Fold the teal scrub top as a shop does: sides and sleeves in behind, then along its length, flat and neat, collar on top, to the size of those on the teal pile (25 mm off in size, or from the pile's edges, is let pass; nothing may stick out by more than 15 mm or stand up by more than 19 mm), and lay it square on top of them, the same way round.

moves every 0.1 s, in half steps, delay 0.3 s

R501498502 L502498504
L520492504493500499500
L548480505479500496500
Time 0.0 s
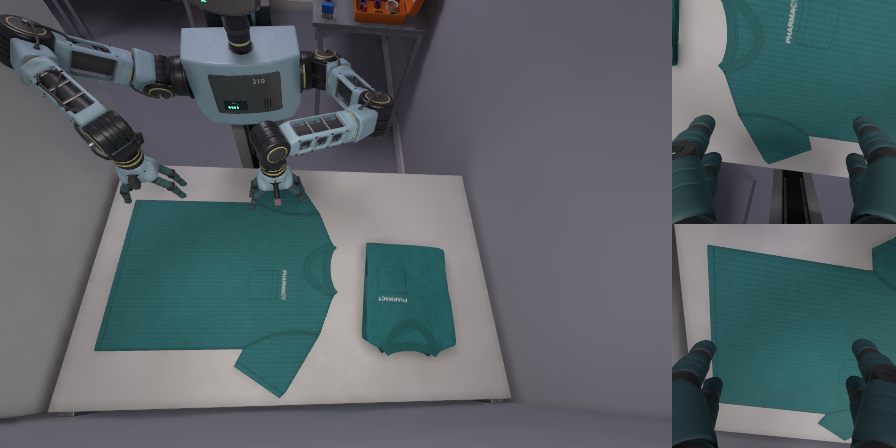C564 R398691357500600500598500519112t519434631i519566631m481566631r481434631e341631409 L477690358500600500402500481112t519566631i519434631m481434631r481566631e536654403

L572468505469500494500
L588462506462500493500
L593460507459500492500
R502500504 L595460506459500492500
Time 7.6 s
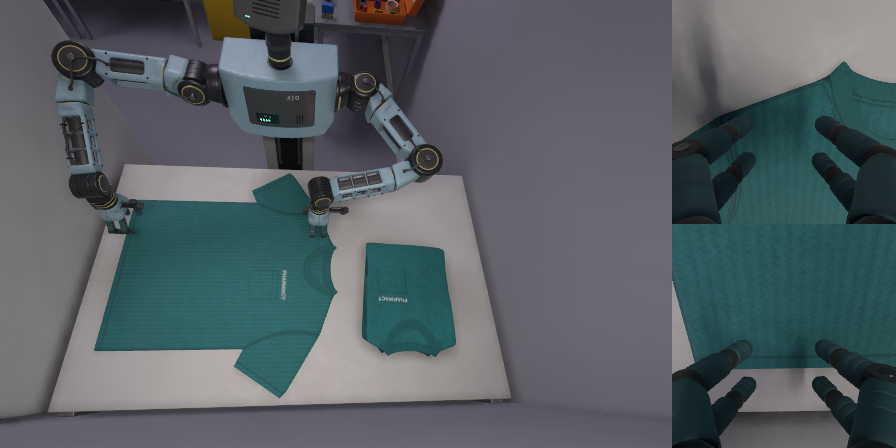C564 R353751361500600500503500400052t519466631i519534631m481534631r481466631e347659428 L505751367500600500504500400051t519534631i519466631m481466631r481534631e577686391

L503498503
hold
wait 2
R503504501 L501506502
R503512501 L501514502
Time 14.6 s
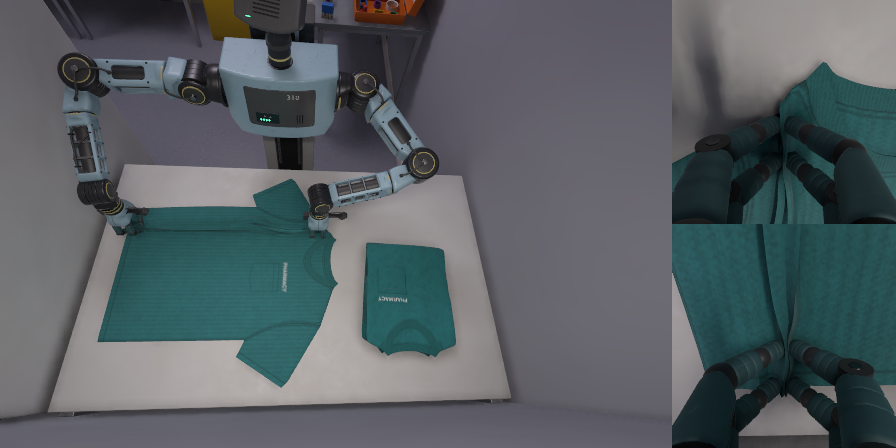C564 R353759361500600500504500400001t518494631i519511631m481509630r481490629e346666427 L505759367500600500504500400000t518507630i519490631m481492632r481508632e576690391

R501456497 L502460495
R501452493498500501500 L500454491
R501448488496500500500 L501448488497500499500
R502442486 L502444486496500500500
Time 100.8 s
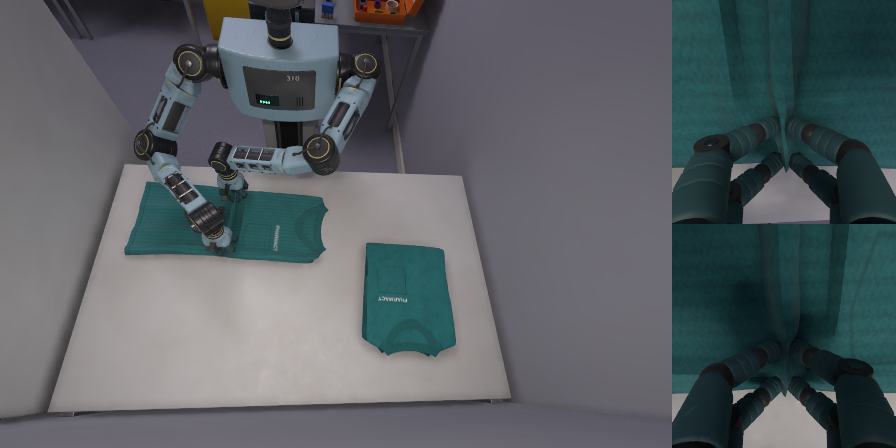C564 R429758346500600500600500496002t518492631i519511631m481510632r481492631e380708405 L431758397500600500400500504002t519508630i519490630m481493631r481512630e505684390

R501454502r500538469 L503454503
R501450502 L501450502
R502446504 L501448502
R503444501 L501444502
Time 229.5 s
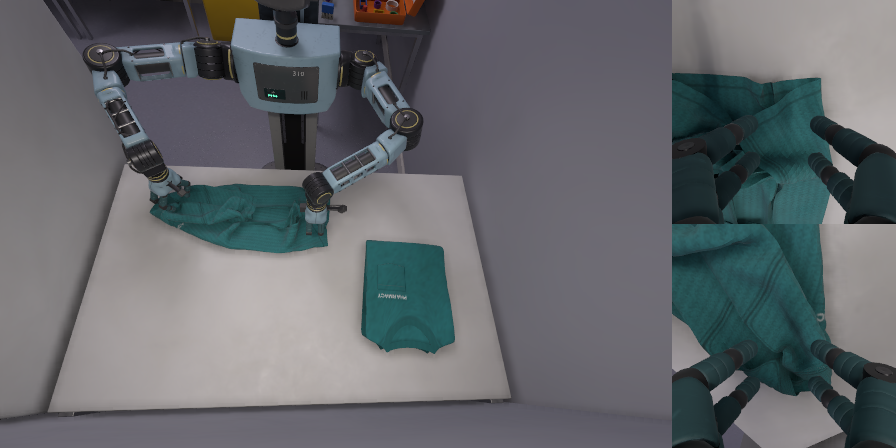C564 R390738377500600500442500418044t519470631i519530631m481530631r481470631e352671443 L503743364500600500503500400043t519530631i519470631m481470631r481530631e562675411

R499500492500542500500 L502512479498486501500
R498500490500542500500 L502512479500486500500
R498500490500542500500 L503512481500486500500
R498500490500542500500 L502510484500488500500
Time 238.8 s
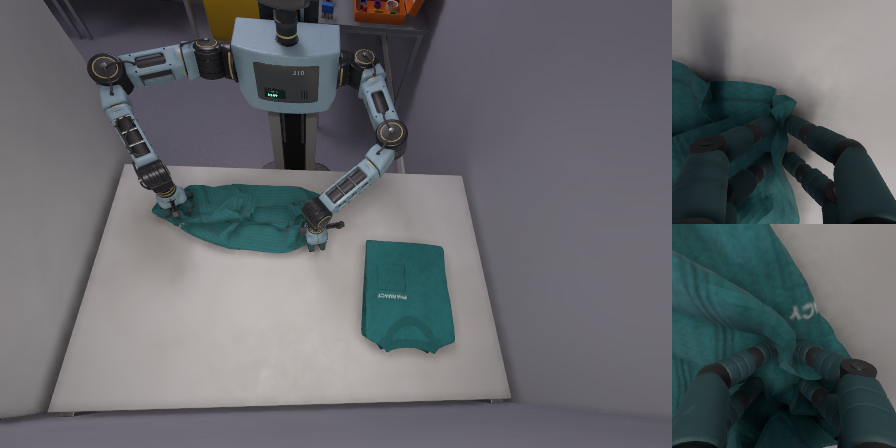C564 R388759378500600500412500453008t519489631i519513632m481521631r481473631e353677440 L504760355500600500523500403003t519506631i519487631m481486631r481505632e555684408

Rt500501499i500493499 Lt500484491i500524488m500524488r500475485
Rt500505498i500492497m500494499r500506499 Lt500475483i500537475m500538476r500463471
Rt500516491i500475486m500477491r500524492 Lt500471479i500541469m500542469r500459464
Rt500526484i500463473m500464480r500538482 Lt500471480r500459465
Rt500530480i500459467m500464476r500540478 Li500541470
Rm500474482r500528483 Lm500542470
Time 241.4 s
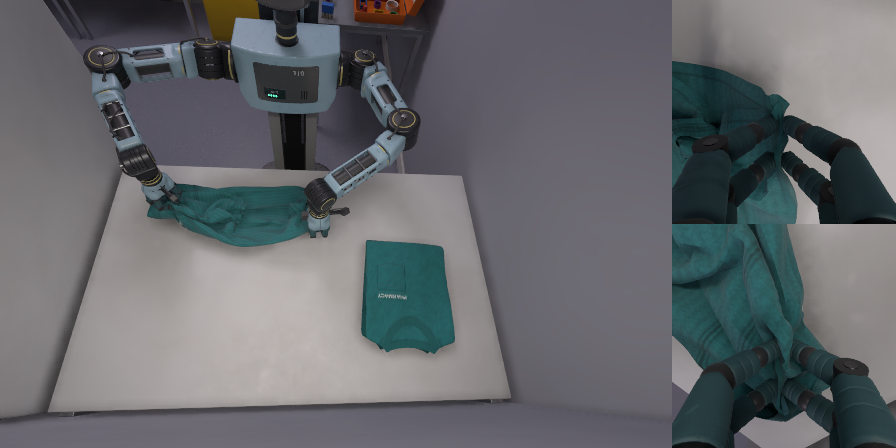C564 R385736374500600500445500417000t519492631i519508632m481506626r481489627e352672444 L505737358500600500515500401000t519504631i519488631m481487631r481503632e561672411

R478436486500460500500 L512436523500508500500
R476438486501460502500 L513438525
R477440484501462502500 L511440526502506499500
R478444486499464503500 L511444526502506499500
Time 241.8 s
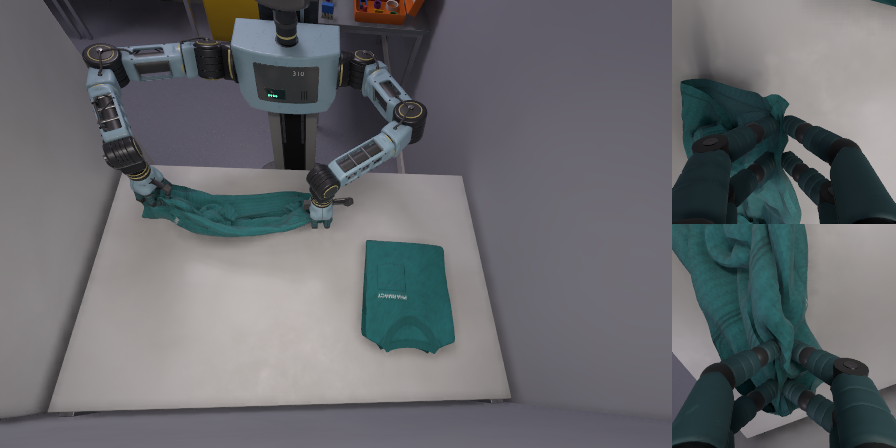C564 R382726372501600500465500406000t519492631i519508632m481506626r481489627e352671443 L506726362500600499511499401000t519504631i519488631m481487631r481504632e564667413

R477446484498466501500e509476490 L511448526502508499500
R476450486500468500500e510478487 L511452526
R477454488501470502500 L511454526500506500500
R480460489501474502500 L511460524
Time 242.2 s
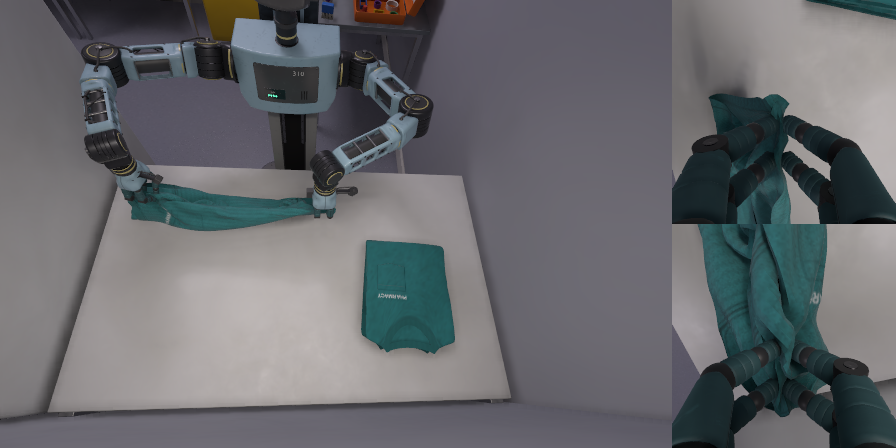C564 R378717369500600500485500401000t519492631i519508632m481506626r481489627e353668442 L508717365500600500507500400000t519504631i519488631m481487631r481504632e567664415

R483466490499478503500 L511466519500504500500
R489474494 L508476514
R495486498498492501500
hold
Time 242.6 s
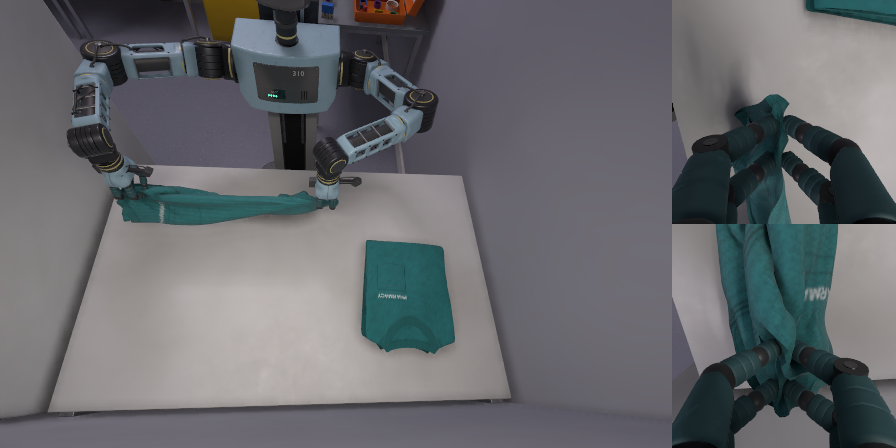C564 R374710367500600500500500400000t520492631i519508632m481506626r481489627e354666440 L509710369500600499505499400000t519504631i519488631m481487631r481504632e569661417

R501498502500498500500
hold
hold
hold
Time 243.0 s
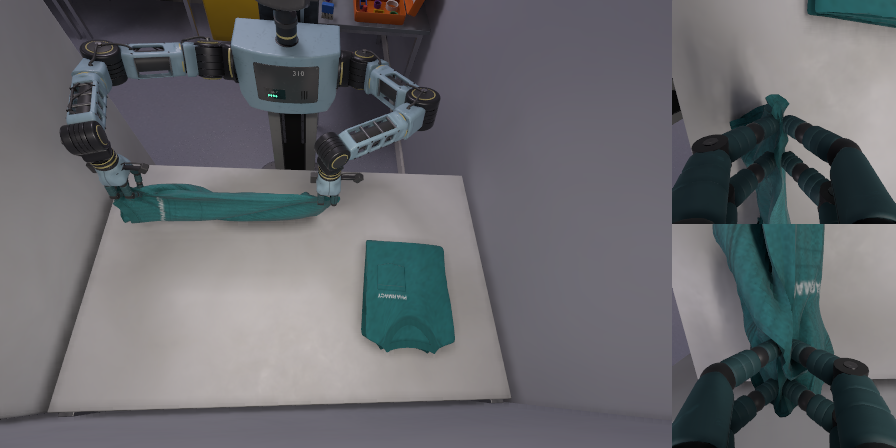C564 R373709366500600500504500400000t520492631i519508632m481506626r481489627e355665440 L510709370500600500504500400000t519504631i519488631m481487631r481504632e570661418

hold
hold
hold
hold
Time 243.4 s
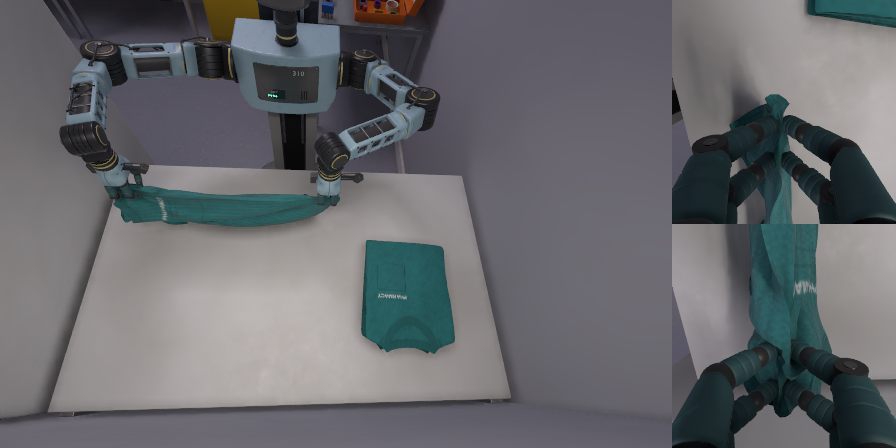C564 R373709366500600500504500400000t520492631i519508632m481506626r481489627e355665440 L510709370500600500504500400000t519504631i519488631m481487631r481504632e570661418

hold
hold
hold
hold
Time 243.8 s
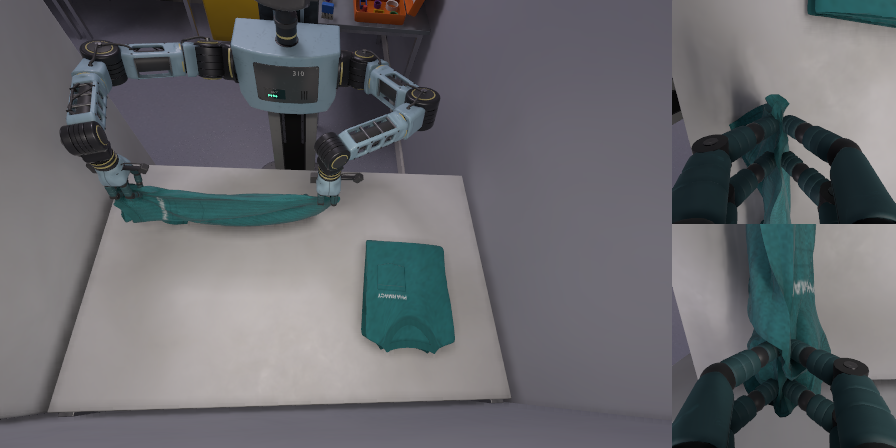C564 R373709366500600500504500400000t520492631i519508632m481506626r481489627e355665440 L510709370500600500504500400000t519504631i519488631m481487631r481504632e570661418

hold
R501494502 L501496502
R500480500496500500500 L502482499496502502500
R498464496494500501500 L501466497494502501500
R498446495489500500500 L503448497489500500500
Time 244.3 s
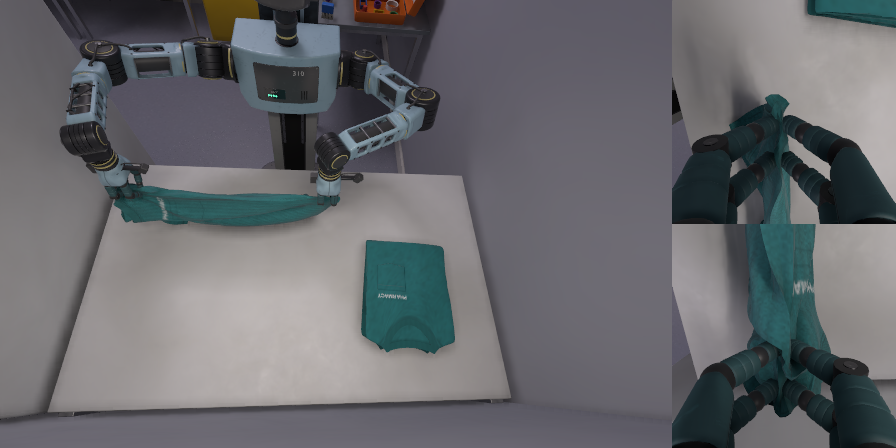C564 R373709366500600500504500400000t520492631i519508632m481506626r481489627e355665440 L510709370500600500504500400000t519504631i519488631m481487631r481504632e570661418

R497432493487500499500 L503434497487500499500
R493422490485500500500 L502422495484500498500
R493416490485500500500 L503416492484500498500
R492412488483500501500 L503414492482500499500
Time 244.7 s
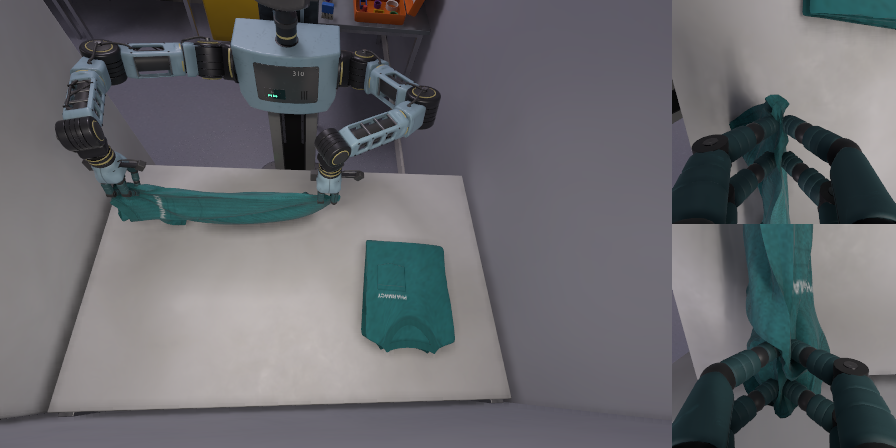C564 R373703365500600496504496400000t520492631i519508632m481506626r481489627e355664441 L510703369500600496504496400000t519504631i519488631m481487631r481504632e570658419

R492412488482500499500 L503412492482500499500
R493414490482500499500e510472498 L503416492482500499500
R493418490483500501500e511470500 L502420495485500500500
R494428492485500500500 L502430495487500499500
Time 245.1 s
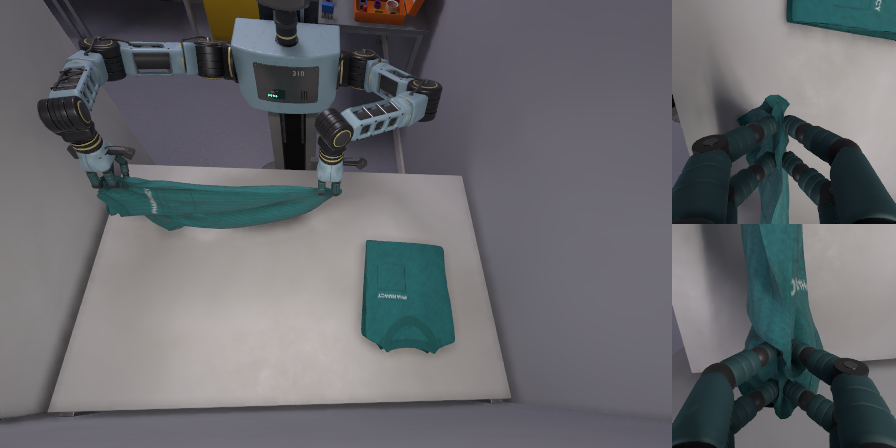C564 R371690363501599487504487401000t520492631i519508632m481506626r481489627e356661440 L510690367501599487504487401000t519504631i519488631m481487631r481504632e569653420

R497440493487500501500 L502440495488500499500
R498460496 L503460497491500500500
hold
hold
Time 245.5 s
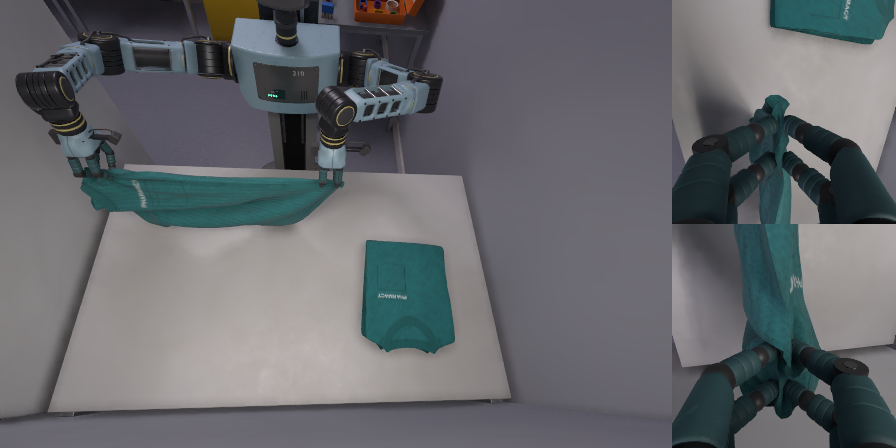C564 R370677360501598478503478402000t520492631i519508632m481506626r481489627e357657440 L510677365501598479504479402000t519504631i519488631m481487631r481504632e567648421

hold
Lr500459464
hold
hold
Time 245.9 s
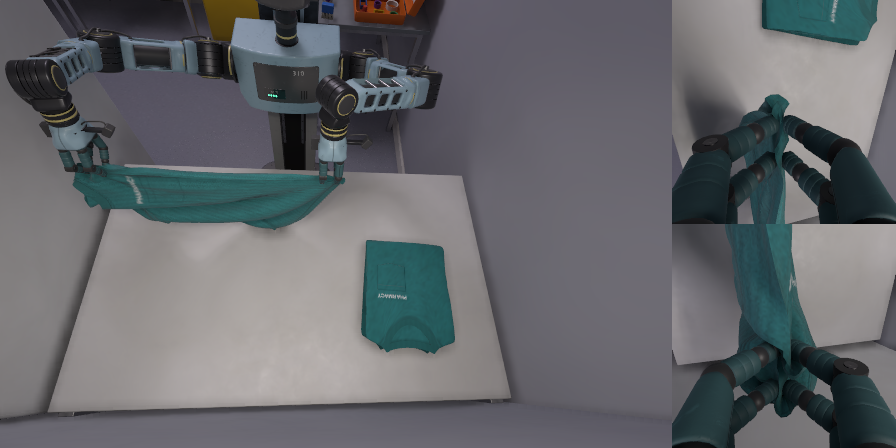C564 R370674360501597476503476403000t520492631i519508632m481506626r481489627e358656440 L510674365501597476504476403000t519504631i519489631m481487631r481504632e566647422

hold
hold
hold
hold
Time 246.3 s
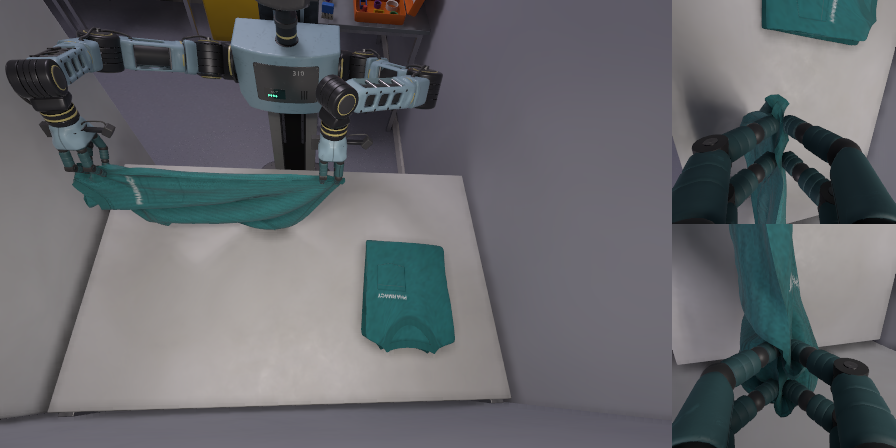C564 R370674360501597476503476403000t520492631i519508632m481506626r481489627e358656440 L510674365501597476504476403000t519504631i519489631m481487631r481504632e566647422

hold
hold
hold
hold
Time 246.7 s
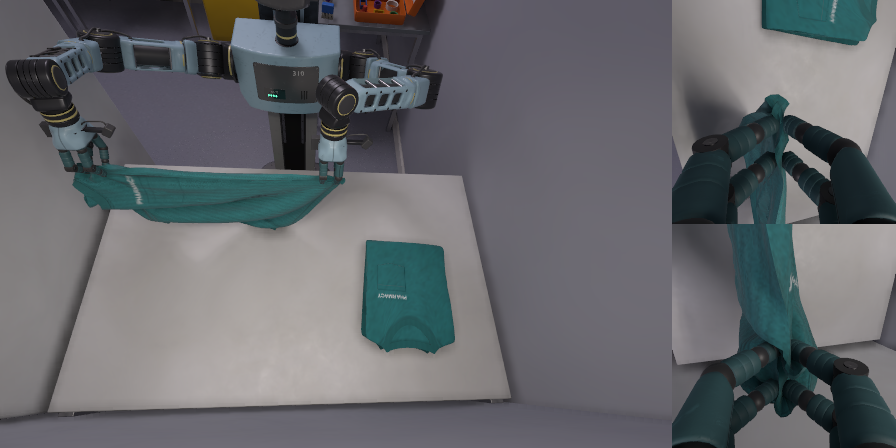C564 R370674360501597476503476403000t520492631i519508632m481506626r481489627e358656440 L510674365501597476504476403000t519504631i519489631m481487631r481504632e566647422

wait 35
Rt499527484i500461471m500478486r500522488
Rt499512493i500491495m500515504r500484504
hold
Rm500515504r500484504
Rm500514503r500489502
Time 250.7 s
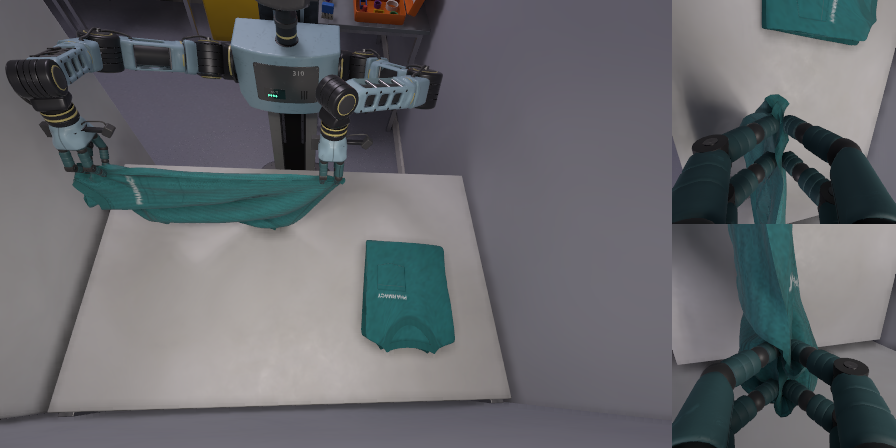C564 R370674360501597476503476403000t520492631i519508632m481506626r481489627e358656440 L510674365501597476504476403000t519504631i519489631m481487631r481504632e566647422

Ri500487494m500511502
Rt500510495
Rm500505500
hold
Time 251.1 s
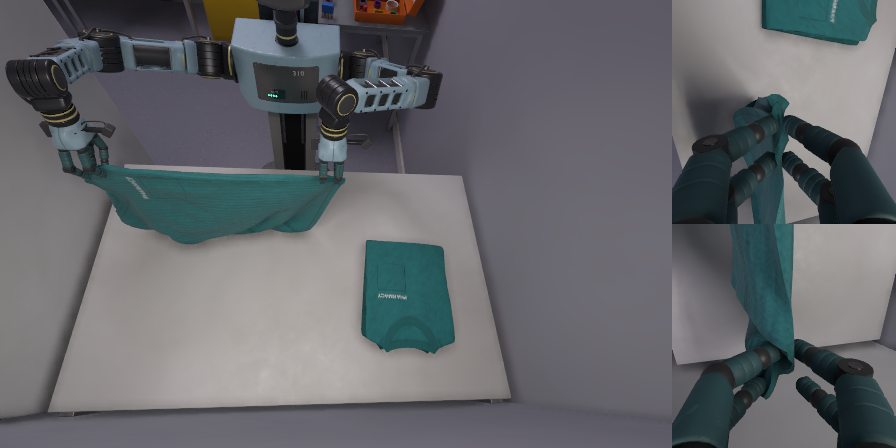C564 R370674360501597476503476403001t519495629i519512632m481522631r481474631e358656440 L510674365501597476504476403000t519504631i519489631m481487631r481504632e566647422

hold
hold
hold
hold
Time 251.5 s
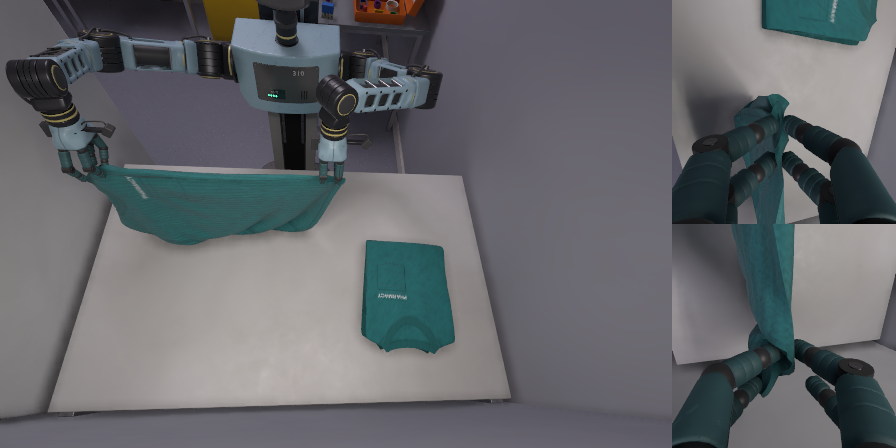C564 R370674360501597476503476403001t519495629i519512632m481528631r481472631e358656440 L510674365501597476504476403000t519504631i519489631m481487631r481504632e566647422

hold
hold
hold
hold
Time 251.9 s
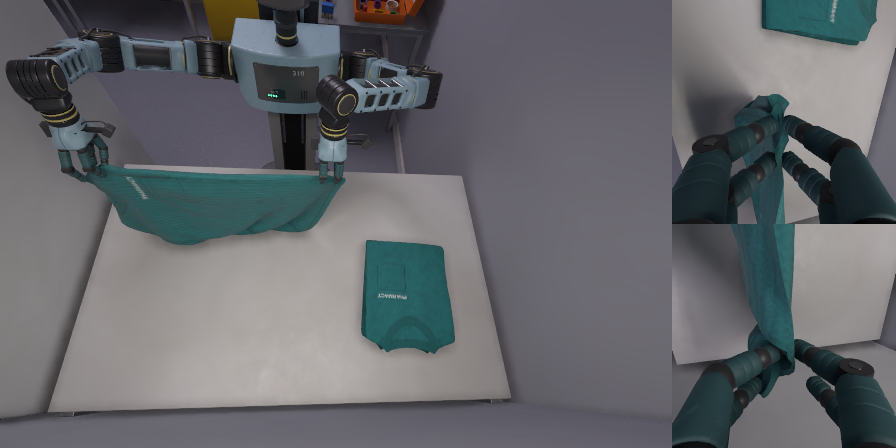C564 R370674360501597476503476403001t519495629i519512632m481528631r481472631e358656440 L510674365501597476504476403000t519504631i519489631m481487631r481504632e566647422

hold
R502494504 L503496503e499492503
R502484504e501486497 L503486503e499482503
R502466504e501468497 L503468503e499466503
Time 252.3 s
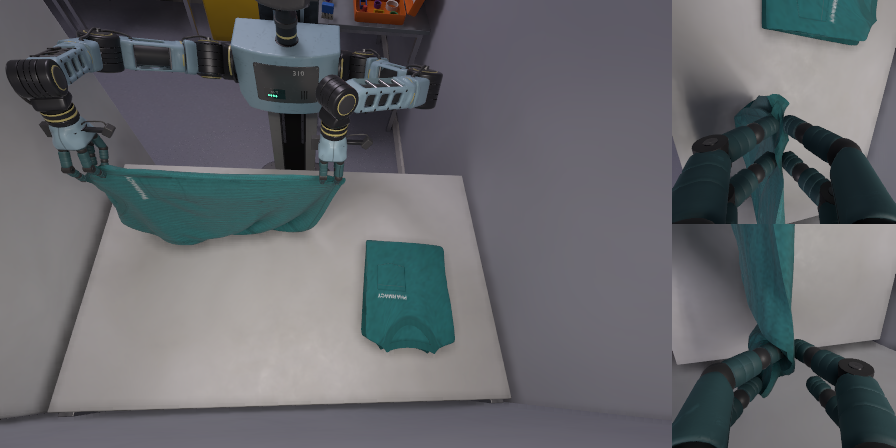C564 R370674360501597476503476403001t519495629i519512632m481528631r481472631e358656440 L510674365501597476504476403000t519504631i519489631m481487631r481504632e566647422

R502448504e503452497 L502450505e498454501
R503434503e504442494 L502436505e496444500
R503432503e504438494 L502432504e495440498
R503434501e503438497 L503434503e497440497
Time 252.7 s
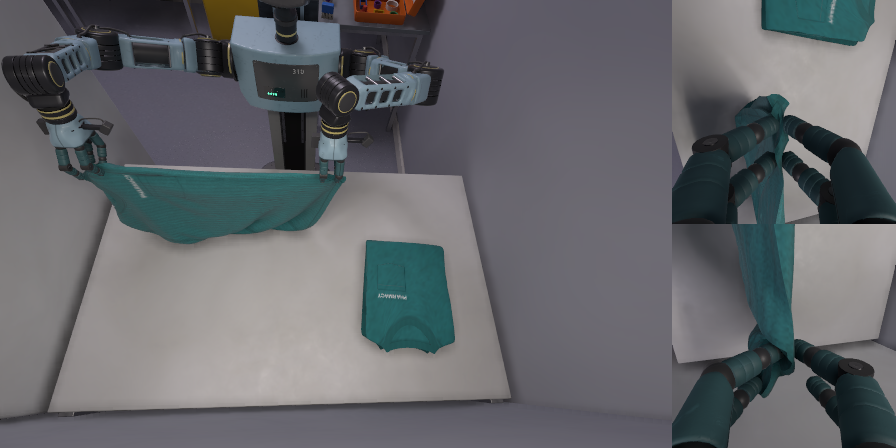C564 R369669360501597476503476403001t519495629i519512632m481528631r481472631e358652440 L510670365501597476504476403000t519504631i519489631m481487631r481504632e566643422

R501436502e503438497 L503436501e497440499
R501444502e500442500 L503444503e499444498
R502456504e496450502 L503458503e502450499
L502476504
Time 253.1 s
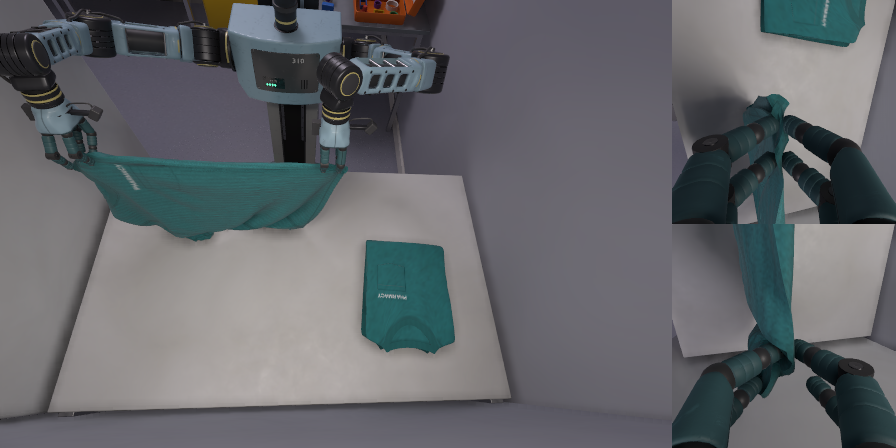C564 R370659360501597476504476403001t519495629i519512632m481528631r481472631e358642440 L510659365501597476504476403000t519504631i519489631m481487631r481504632e566633422

hold
hold
hold
hold
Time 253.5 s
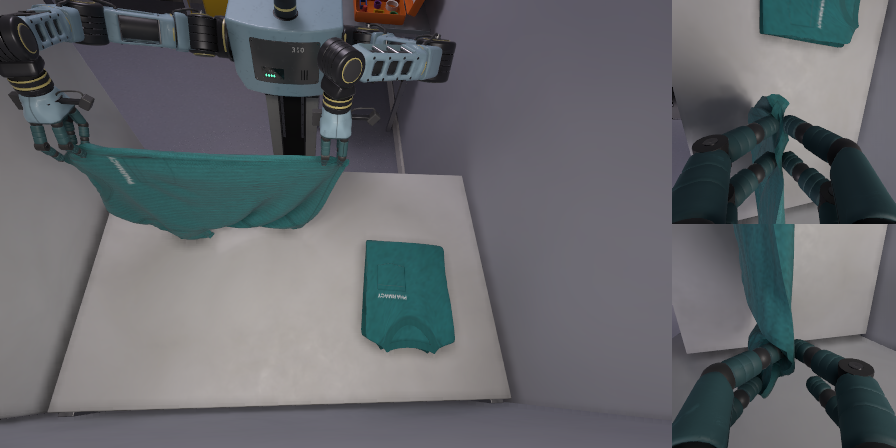C564 R370654360501597476503476403001t519495629i519512632m481528631r481472631e357636440 L510654365501597476504476403000t519504631i519489631m481487631r481504632e567627422

hold
hold
hold
L503498503
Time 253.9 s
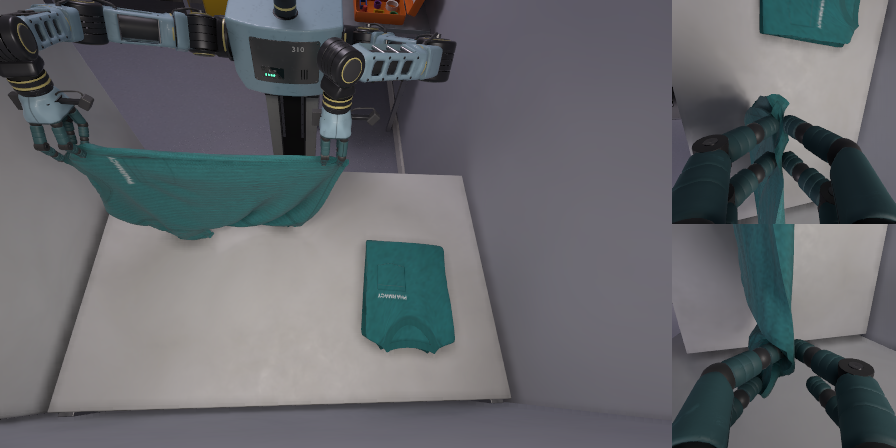C564 R370654360501597476503476403001t519495629i519512632m481528631r481472631e357636440 L510654365501597476504476403000t519504631i519489631m481487631r481504632e567626422

hold
R501492497496500500500 L505492498496502500500
R502482490491500500500 L505482491491502500500
R501474482487500499500 L505472482487500499500
R503468477484500498500 L505466478485500500500
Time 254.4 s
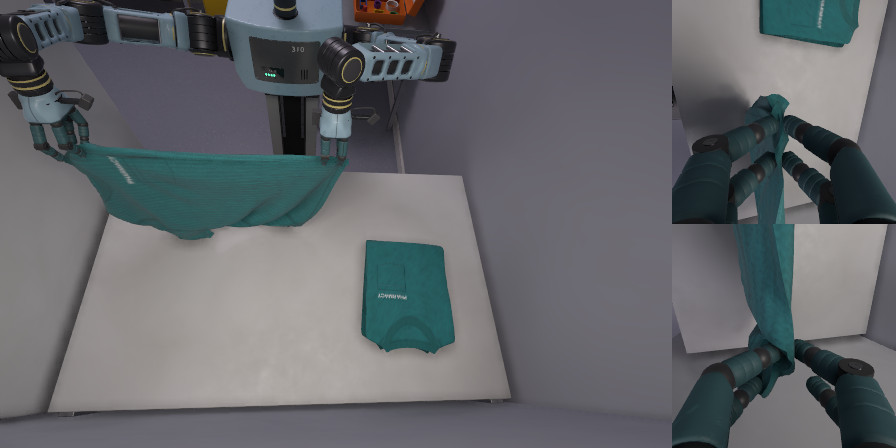C564 R370654360501597476503476403001t519495629i519512632m481528631r481472631e358636440 L510654365501597475504475403000t519504631i519489631m481487631r481504632e567626422

R501464473480500500500 L507462473482500499500
R501460469478500501500 L508458470478500499500
R501456467476500500500 L509452465476500500500
R502454464476500500500 L509450465476500500500
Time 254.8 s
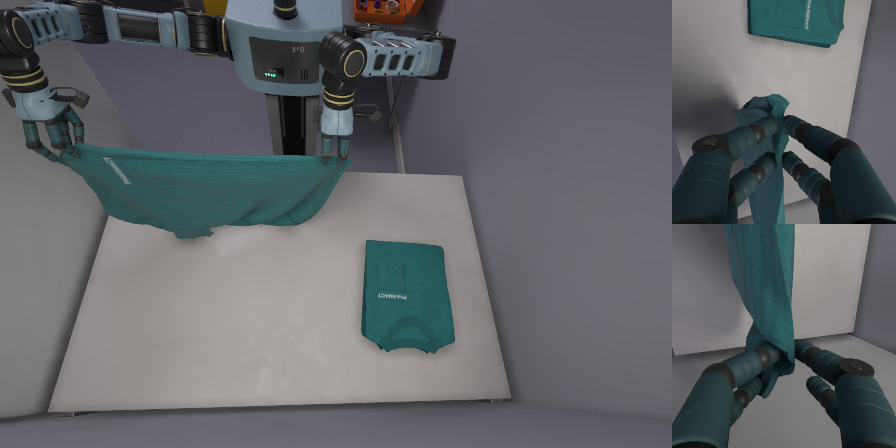C564 R369649356501595468503468405001t519495629i519512632m481528631r481472631e358635439 L510649361501595468504468405000t519504631i519489631m481487631r481504632e566625423

R502452464475500498500 L508450464476500500500
R501452462473500499500 L508450464473500499500
R501454462474500501500 L508450464473500499500
R500456465476500500500 L509450465475500498500
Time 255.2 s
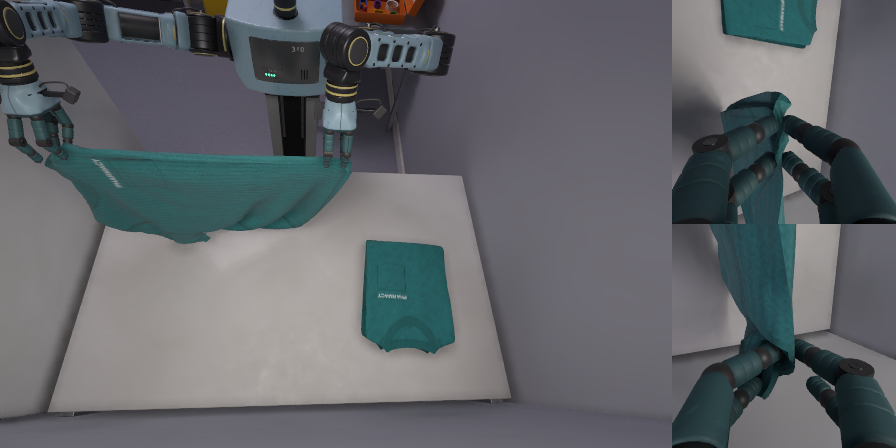C564 R369642349502590456503456410001t519495629i519512632m481528631r481472631e360633438 L511641354501590456504456410000t519504631i519489631m481487631r481504632e564623423

R501458469476500500500 L508454468478500499500
R500460471478500499500 L508458470478500499500
R501464473480500500500 L508462474480500500500
R501468478483500501500 L507466477482500499500
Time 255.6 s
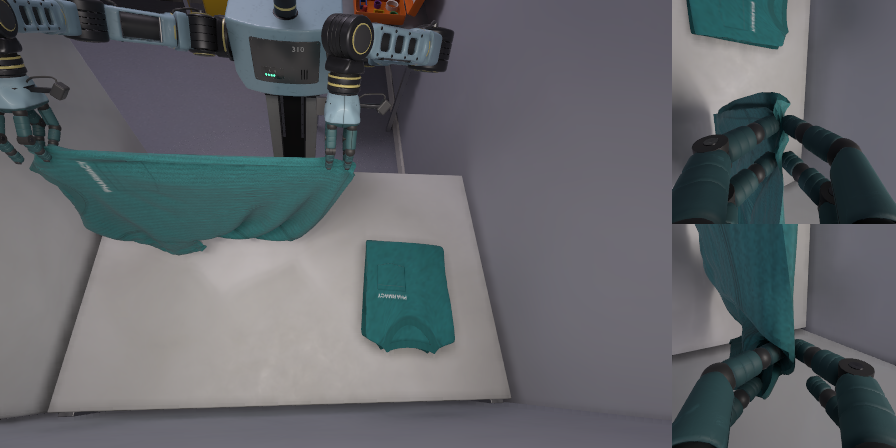C564 R369635343502583444503444417000t519495629i519512632m481528631r481472631e361632437 L512633348502583445503445417000t519504631i519489631m481487631r481504632e563621424

R502476484 L507476486487500499500
R501486493493500499500
hold
hold
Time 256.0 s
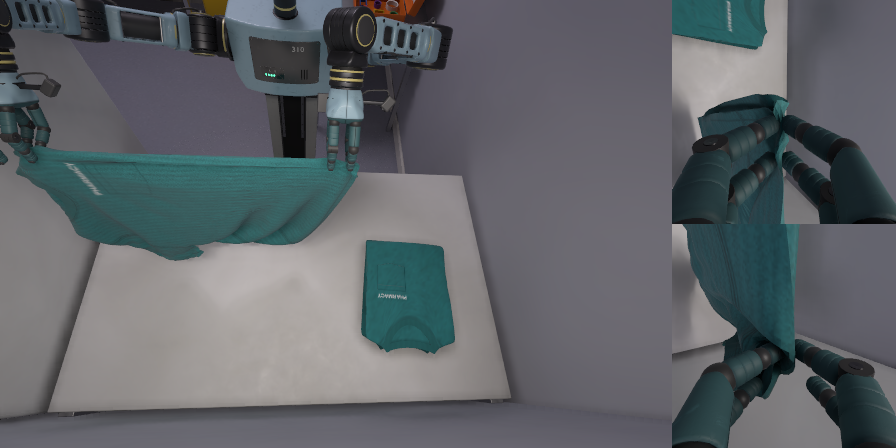C564 R369630338502577437503437423000t519495629i519512632m481528631r481472631e362631436 L513628343502578437503437422000t519504631i519489631m481487631r481504632e562620424

L503500503
hold
hold
hold
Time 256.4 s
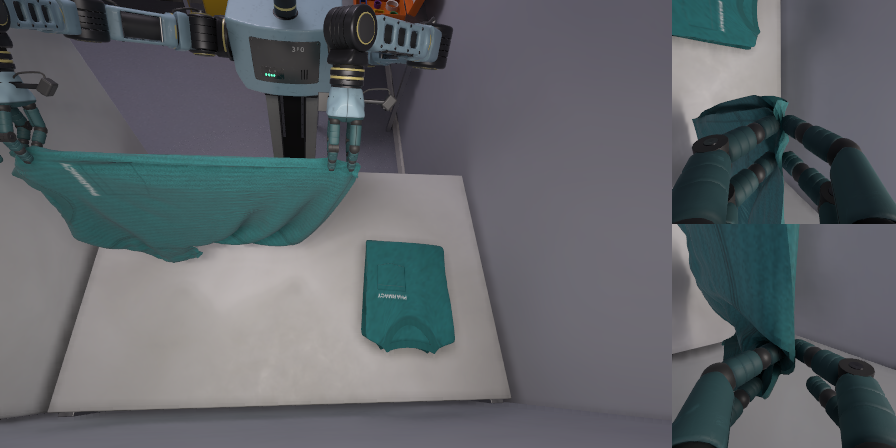C564 R369629337503577436503436424000t519495629i519512632m481528631r481472631e362631435 L513627343502577436503436424000t519504631i519489631m481487631r481504632e562620424

hold
hold
hold
hold
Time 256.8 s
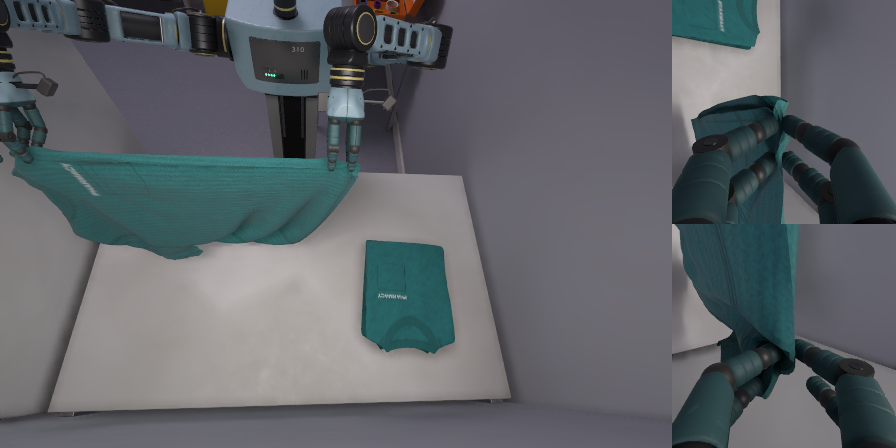C564 R369629337503577436503436424000t519495629i519512632m481528631r481472631e362631436 L513627343502576436503436424000t519504631i519489631m481487631r481504632e562620424

hold
hold
hold
hold
